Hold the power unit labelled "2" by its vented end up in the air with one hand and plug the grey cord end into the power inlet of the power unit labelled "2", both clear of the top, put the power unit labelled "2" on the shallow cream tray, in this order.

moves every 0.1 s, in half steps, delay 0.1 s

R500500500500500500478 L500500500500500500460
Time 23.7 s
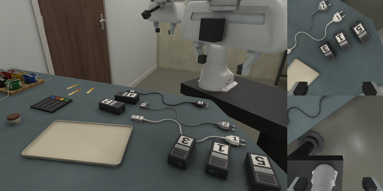C526 R523526462500600500445500583080e627449516 L538528339500600500555500417080e654445335

R494502495500496500500 L498504504503496499460
R485506485502490501500 L494510511505488498460
R469512473504480500500 L488522523512476499500
R454518458507468499500 L484532539518464500460
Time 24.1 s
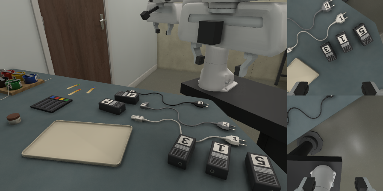C526 R520527460500600501440499580058e624448516 L537530341501600503561502421067e653446335

R439524444509458500500 L477538549523454499460
R429528436508452502500 L474544554526448498474
R427528433508450502500 L471546555528444499500
R425528432509448500500 L472548558530442500500
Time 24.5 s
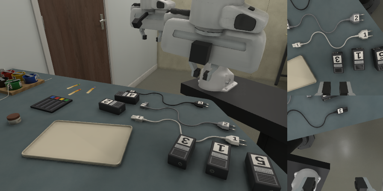C526 R506532448499600507417495556058e605439505 L532538352497598520585513449013e647449335

R425528432509448500500 L472548558530442500500
R425528432508450502500 L472546558528444499500
R425528432507450504500 L472546558528444499500
R423528431508448502500 L471546557529444501500
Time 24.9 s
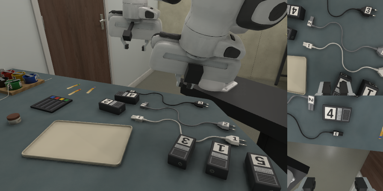C526 R490539433495599513402492519058e585436487 L526549365486592537598517495013e641453336

R423528431508448502500 L471548557529442501500
R425526432508450502500 L471548555528442499500
R424526434507450504500 L472548558528444499500
R422528433509450505500 L471546557529444501500
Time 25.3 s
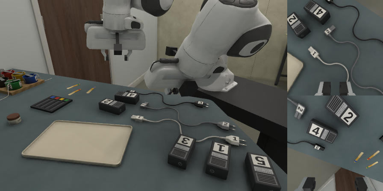C526 R473545417489598517403493479058e570441468 L519559377468583546590512541013e635459339

R424528434510450503500 L471546557529442501500
R423526431508448502500 L470548554527442500500
R423526431508448502500 L473544551525448499500
R423528431508450502500 L477538544522454500500
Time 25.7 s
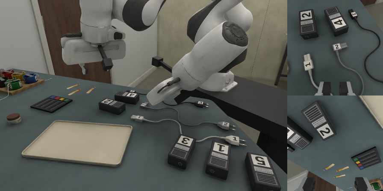C526 R456551402482597518419495442058e558450454 L513569389449573545564498577013e626470343

R428526435507452504500 L483526529516466499500
R433522443505456503500 L490516520509480500500
R449514455504466502500 L493504510504492502500
R465510468503478504500 L496506500503498499500
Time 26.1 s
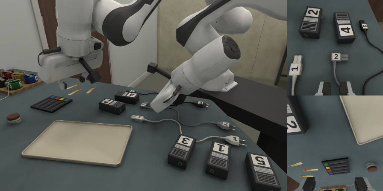C526 R440557388475595516446500416058e545466444 L510575395439569539545489589013e618483341

R480504487501488503500 L501500503
hold
hold
hold
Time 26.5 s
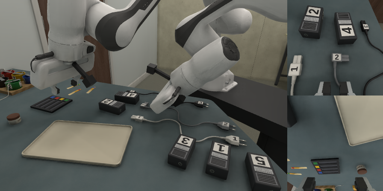C526 R438558386474595516451501413058e543469443 L510575395439569540545488589013e618483341

R500498500
L500500500
L497502501
L494506503
L488514510
